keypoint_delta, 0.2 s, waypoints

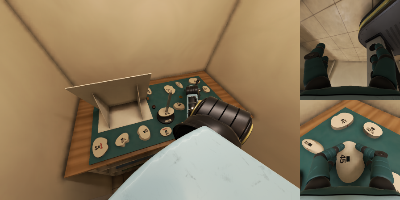R 352 574 577, 43 61 66, 84 0 -54, 23, tips 19 -20 130, 19 20 130, -19 42 131, -19 -43 131. L -110 974 -374, 39 90 -20, 8 19 98, 112, tips 19 66 131, 19 -66 131, -19 -66 131, -19 66 131. Base. Head -46 50. Camera 1478, 0 77 64, 100 0 0

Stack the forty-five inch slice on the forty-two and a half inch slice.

R500493500505500496496500502t500502499i500496499m500492500r500508500 L500500500 B500500500
